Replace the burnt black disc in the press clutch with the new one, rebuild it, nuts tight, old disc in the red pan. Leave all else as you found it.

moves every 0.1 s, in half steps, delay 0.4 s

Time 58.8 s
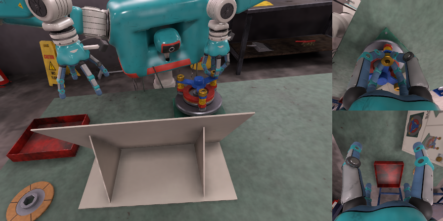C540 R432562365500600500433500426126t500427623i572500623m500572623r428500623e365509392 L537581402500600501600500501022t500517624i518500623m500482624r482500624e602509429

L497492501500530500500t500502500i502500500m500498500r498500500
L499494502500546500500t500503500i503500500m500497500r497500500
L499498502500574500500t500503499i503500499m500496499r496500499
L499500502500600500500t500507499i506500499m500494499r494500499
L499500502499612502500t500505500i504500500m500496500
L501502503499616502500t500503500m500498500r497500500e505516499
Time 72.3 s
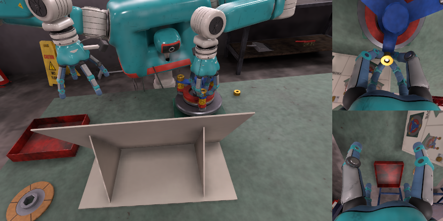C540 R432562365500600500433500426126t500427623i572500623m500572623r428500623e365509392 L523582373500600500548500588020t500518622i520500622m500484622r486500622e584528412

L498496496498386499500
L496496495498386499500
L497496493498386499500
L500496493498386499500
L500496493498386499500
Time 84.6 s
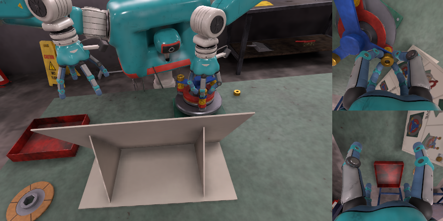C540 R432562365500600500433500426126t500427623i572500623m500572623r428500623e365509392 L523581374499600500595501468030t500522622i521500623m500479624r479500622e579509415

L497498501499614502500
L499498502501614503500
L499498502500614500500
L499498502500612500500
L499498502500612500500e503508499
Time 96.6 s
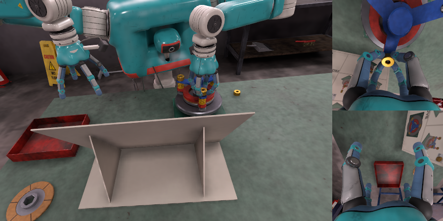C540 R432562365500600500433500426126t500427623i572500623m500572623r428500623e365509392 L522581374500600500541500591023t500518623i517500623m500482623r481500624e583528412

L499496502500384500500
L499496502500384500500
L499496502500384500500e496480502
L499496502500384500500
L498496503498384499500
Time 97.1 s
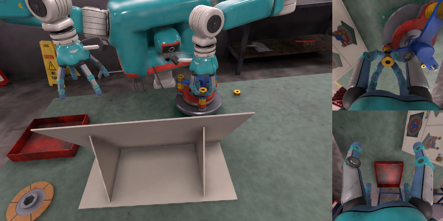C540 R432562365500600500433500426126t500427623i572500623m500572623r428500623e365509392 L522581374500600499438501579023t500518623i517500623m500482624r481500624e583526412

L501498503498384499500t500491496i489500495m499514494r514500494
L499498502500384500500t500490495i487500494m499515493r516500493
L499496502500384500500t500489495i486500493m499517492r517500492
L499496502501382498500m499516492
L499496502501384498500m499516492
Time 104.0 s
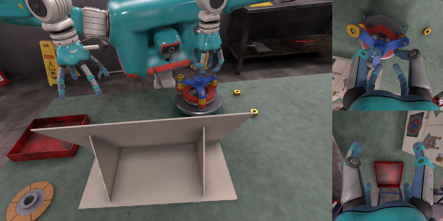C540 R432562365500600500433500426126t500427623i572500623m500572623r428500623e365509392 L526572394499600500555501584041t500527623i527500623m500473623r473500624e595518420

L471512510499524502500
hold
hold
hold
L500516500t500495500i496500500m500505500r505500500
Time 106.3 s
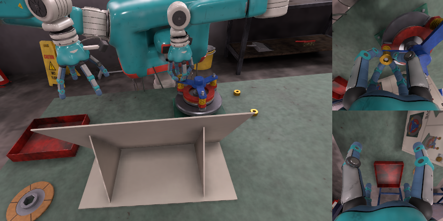C540 R432562365500600500433500426126t500427623i572500623m500572623r428500623e365509392 L506582399500600500595500531020t500518623i522500623m500484623r488500622e576526409

L497496505500428500500
L495496504500406500500
L495496504498392499500
L493496503498386499500m501537469
L490496501500384500500m501537469r534500470e496480502
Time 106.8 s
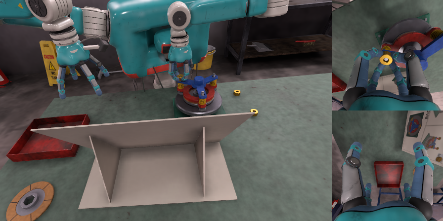C540 R432562365500600500433500426126t500427623i572500623m500572623r428500623e365509392 L506582399500600500584500554019t500517622i522500623m500485622r488500622e576525409

L491496499499384502500m502537469e495474504
L489496498497386501500m502537470e493478503
L489496496498386499500i460500469m502537469
L489496491498384499500m502537469
L490496489497384501500m502537469
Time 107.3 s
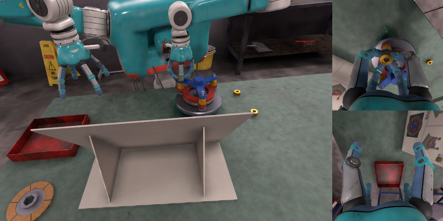C540 R432562365500600500433500426126t500427623i572500623m500572623r428500623e365509392 L507582400500600501499499600019t500517622i522500623m500485622r489500622e576522410

L491496488496384500500i461500470m500538467r536500467
L494496487497384501500
L495496485497386501500e494474506
L498496485497384498500e490472505
L500496484497384498500e490474505
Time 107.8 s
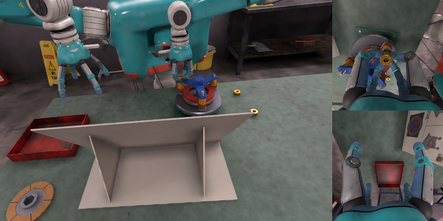C540 R432561365500600500433500426126t500427623i572500623m500572623r428500623e365510392 L506582402500600501412500548019t500517622i521500622m500485623r488500622e575517411

L502496485498384499500e493474508
L505496484498384499500
L507498485497384498500
L508498486497384498500
L510496487499386497500
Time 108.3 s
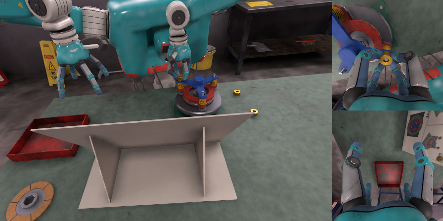C540 R432561365500600500433500426126t500427623i572500623m500572623r428500623e365509392 L505582402500600501415500447019t500517622i522500622m500485623r488500622e573510412

L512498488499384497500
L512498491498384496500e485464514
L513498494498384496500e484462516
L512498496499386497500e484466516
L513498498499390497500
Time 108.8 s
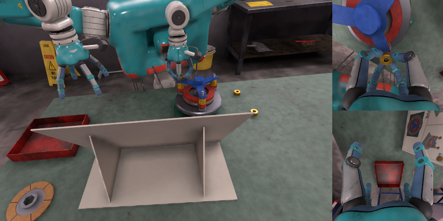C540 R432562365500600500433500426126t500427623i572500623m500572623r428500623e365509392 L504582401499600501506501400019t500517622i522500622m500484623r488500622e570504414

L512498500499406497500r534500468
L511498502501428498500
L508498502501460498500
hold
hold
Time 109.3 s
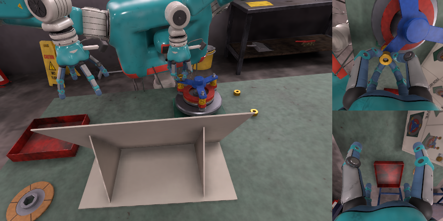C540 R432562365500600500433500426126t500427623i572500623m500572623r428500623e365509392 L504582400500600500589500454018t500516622i523500622m500485623r489500622e565495418

L501498503500500500500r534500469
hold
hold
hold
L499498502
Lm501538467r533499470
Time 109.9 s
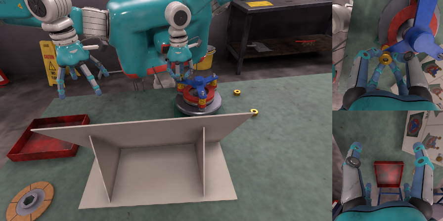C540 R432562365500600500433500426126t500427623i572500623m500572623r428500623e365509392 L504582399500600500597501477018t500516622i523500622m500485622r490500622e563492419

Lm501538467
Lm502538467
Lt500474482i460499471m502537469r532499472
L502498504500504500500t500487493i478500490m501520488r518500489
L505498503498510499500t500501500i499500500m500501500r501500500
L507498504498524499500t500502500i501500500m500499500r499500500
L507498504500542500500t500503500i502500500m500498500r498500500
L505500503501566498500t500503500i503500500m500498499r498500499
L502500504501592498500t500505500i505500500m500495499r490500499
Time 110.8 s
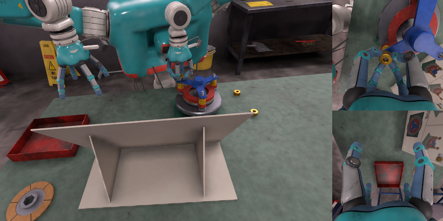C540 R432562365500600500433500426126t500427623i572500623m500572623r428500623e365509392 L504582399499600501597501476018t500517622i523500623m500485622r489500622e564493419

L501500505500608500500i503500500m500495499r488500500
L501498505500612500500t500503501i499500500m500495499r487500500
L500498504500612500500t500502501i497500500m500498500r494500501
L498498503502612501500r499500500
L498498503502612501500i498500500
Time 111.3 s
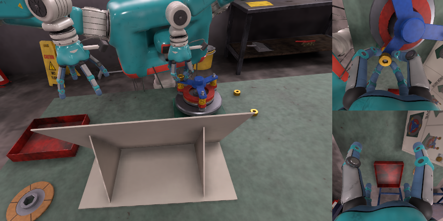C540 R432562365500600500433500426126t500427623i572500623m500572623r428500623e365509392 L505582400500600500573500432030t500521622i527500623m500478623r484500622e567497417

L499498502499612502500e510524492
L499498502499612502500r501500500
L499498502500612500500
L500498500500612500500
L500498500502610501500
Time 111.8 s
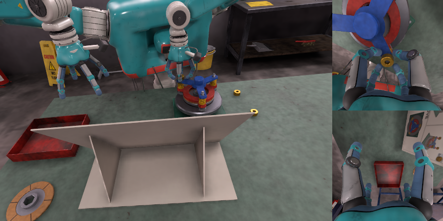C540 R432562365500600500433500426126t500427623i572500623m500572623r428500623e365509392 L505582400500600500477500403037t500525623i526500623m500474623r474500623e571505414

L499498502502610501500
L499498502500612500500e503520495
L499498502500612500500
L499496502500612500500
L499496502501612503500
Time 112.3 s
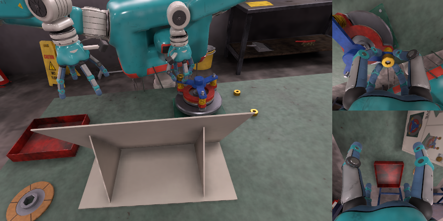C540 R432562365500600500433500426126t500427623i572500623m500572623r428500623e365509392 L505582400500600500404500472037t500525623i525500623m500474623r475500623e574512412

L499498502502612501500e502516497
L499498502500612500500
L499498502500610500500
L501498503500612500500
L500498500500612500500
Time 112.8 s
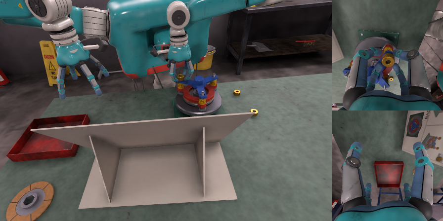C540 R432562365500600500433500426126t500427623i572500623m500572623r428500623e365509392 L505582400500600500428500570037t500525623i525500623m500474623r475500623e575518410

L499498502502612501500
L499498502502612501500e501510498
L499498502499598502500
L499496502499578502500
L499496502500550500500
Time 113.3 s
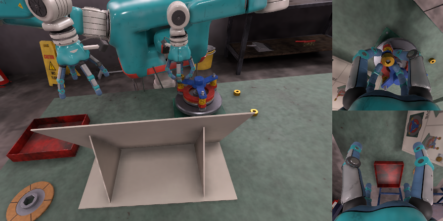C540 R432562365500600500433500426126t500427623i572500623m500572623r428500623e365509392 L505582400500600500525500597037t500525623i525500623m500474623r475500623e576523409

L500498500501522498500
hold
hold
Lt500499500
Lt500495500i495500500m500504500r504500500
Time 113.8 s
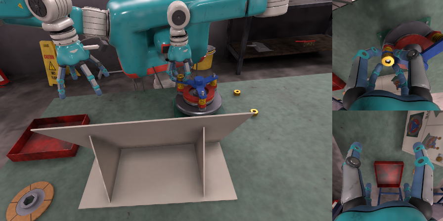C540 R432562365500600500433500426126t500427623i572500623m500572623r428500623e365509392 L505582400500600500587500549037t500525623i525500623m500474623r475500623e576525409

hold
Lt500495500i495500500m500505500r504500500
Lt500499500i495500500m500505500r504500500
Li495500500m500505500r504500500
Li499500500m500505500r504500500
L499498502i500500499m500505500r504500500
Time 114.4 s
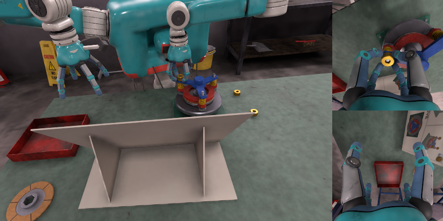C540 R432562365500600500433500426126t500427623i572500623m500572623r428500623e365509392 L505582400500600501588499547030t500521623i522500623m500477623r478500623e576526409

Lt500497499i496500498m500502499r501500499
Lt500493497i489500496m500507496r507500497
Lt500491496i486500495m500510495r510500495
L499498502500480500500i488500495m500510495
L500496500500446500500
L500496500498418499500
L499496502498400499500
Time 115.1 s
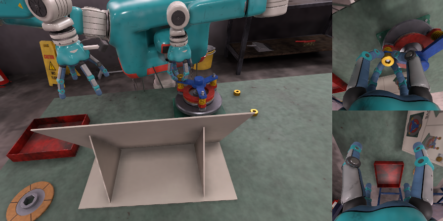C540 R432562365500600500433500426126t500427623i572500623m500572623r428500623e365509392 L505582400500600501588499547024t500520623i519500623m500482623r482500623e576525409

L499496502498392499500
L499496502500390500500
L499496502500390500500e498482503
L499496502498388499500
L499496502498388499500
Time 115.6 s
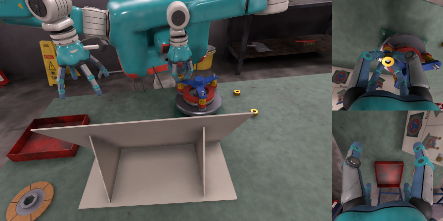C540 R432562365500600500433500426126t500427623i572500623m500572623r428500623e365509392 L505582400500600500540500592023t500520623i518500623m500483623r482500623e576524409

L499496502500390500500t500491497i488500495m500511495r512500495
L497496501500388500500t500491496i487500494m500513494r513500494e495478504
L497498501498388499500t500490495i485500493m500514493r515500493
L497498501498390499500
L498496499498390499500
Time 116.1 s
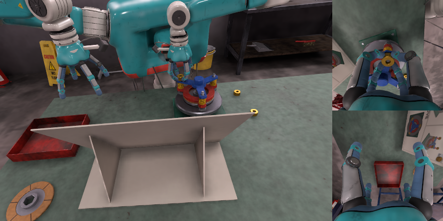C540 R432562365500600500433500426126t500427623i572500623m500572623r428500623e365509392 L505582401500600500441500581023t500519623i518500623m500483623r481500623e575519410

L498496499498388499500t500491496
L498496499498388499500e491474507
L498498499500390500500
L498498499500390500500
L498496499498388499500
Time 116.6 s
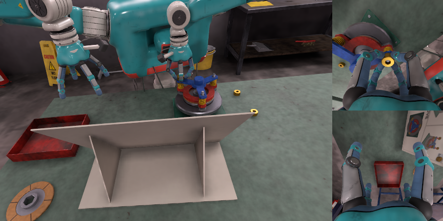C540 R432562365500600500433500426126t500427623i572500623m500572623r428500623e365509392 L505582401500600500401500490023t500519623i518500623m500483623r482500623e574514411

L499496497498388499500e488470509
L499498497498388499500
L499498497498388499500
L499498497498390499500
L501498498498390499500
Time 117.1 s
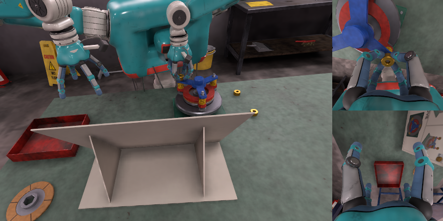C540 R432562365500600500433500426126t500427623i572500623m500572623r428500623e365509392 L505582401500600500459500409023t500519623i518500623m500483623r482500622e572507413

L501498498498390499500
L502498497500388500500e479466515
L502498497500400500500
L501498498499422497500
L501498498499450497500
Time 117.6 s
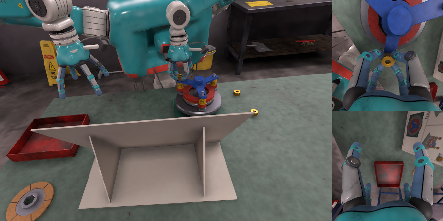C540 R432562365500600500433500426126t500427623i572500623m500572623r428500623e365509392 L505582401500600500558500419023t500519623i518500623m500483623r482500622e569499416

L504498498500478500500
hold
hold
L500498500500500500500
hold
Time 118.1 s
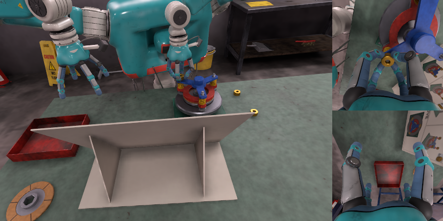C540 R432562365500600500433500426126t500427623i572500623m500572623r428500623e365509392 L505582401500600500597500477023t500519623i518500623m500483623r482500622e564492419

hold
hold
L499498502500500500500
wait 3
L501498498500508500500t500492497i487499494m499513494r513499494
L503498499498518499500t500496499i494500498m500506498r506500498
L503498499498534499500t500501500i501500500m500499500r499500500
L503498499500552500500t500502500i501500500m500498500r498500500
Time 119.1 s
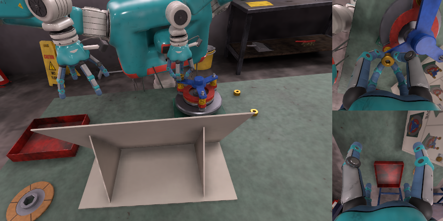C540 R432562365500600500433500426126t500427623i572500623m500572623r428500623e365509392 L505582401499600501598501478023t500519623i518500623m500483622r482500622e564492419

L503498499500578500500t500503500i502500500m500497500r497500500
L502498501500600500500t500504500i503500500m500497500r496500500
L499498502500610500500r496500500
L499498502500612500500m500498500
L499498502502612501500i503500500
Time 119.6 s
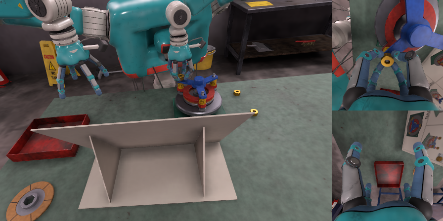C540 R432562365500600500433500426126t500427623i572500623m500572623r428500623e365509392 L505582401500600500585500448028t500521623i521500624m500480623r481500623e566494418

L498498503502612501500m500498500r498500501
L499498502500612500500t500501500m500498500
L499498502500612500500e507522492
L499498502500612500500r499500500
L499498502502612501500
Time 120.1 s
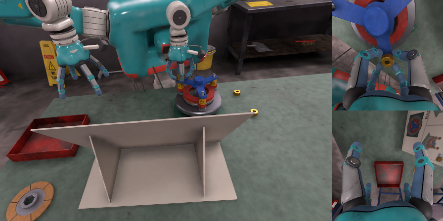C540 R432562365500600500433500426126t500427623i572500623m500572623r428500623e365509392 L505582401500600500498500400034t500524623i524500624m500477623r477500623e571503415

L499498502502612501500
L499498502499612502500
L499496502499612502500
L501496503500612500500e505518496
L499498502500612500500
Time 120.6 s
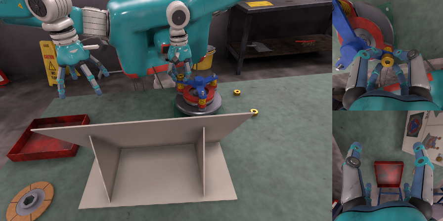C540 R432562365500600500433500426126t500427623i572500623m500572623r428500623e365509392 L505582401500600500412500452037t500525623i525500624m500475623r475500623e573510412

L499498502502612501500
L499498502502612501500
L499498502500612500500e504512498
L499498502500612500500
L499498502500612500500
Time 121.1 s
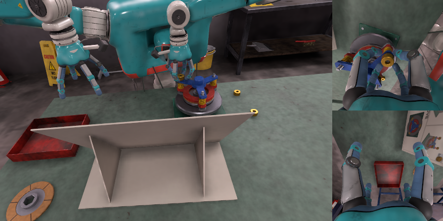C540 R432562365500600500433500426126t500427623i572500623m500572623r428500623e365509392 L505582401500600500415500553037t500525623i525500624m500475623r475500623e575516411

L500498500500612500500
L500496500502612501500
L499496502502612501500
L499498502499608502500
L501498503500592500500
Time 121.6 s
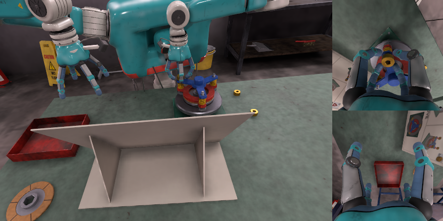C540 R432562365500600500433500426126t500427623i572500623m500572623r428500623e365509392 L505582401500600500505500600037t500525623i525500624m500475623r475500623e576521410

L499498502500570500500e498504499
L499498502500538500500
hold
hold
hold
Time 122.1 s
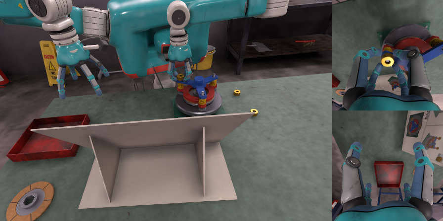C540 R432562365500600500433500426126t500427623i572500623m500572623r428500623e365509392 L505582401500600500584500554037t500525623i525500624m500475623r475500623e576526409

Lt500495500i494500500m500505500r506500500
hold
Lt500495500i494500500m500505500
Lt500495500i493500500m500506500r506500500
Lt500495500i494500500m500506500r506500500
Lt500500499i498500500m500506500r501500500
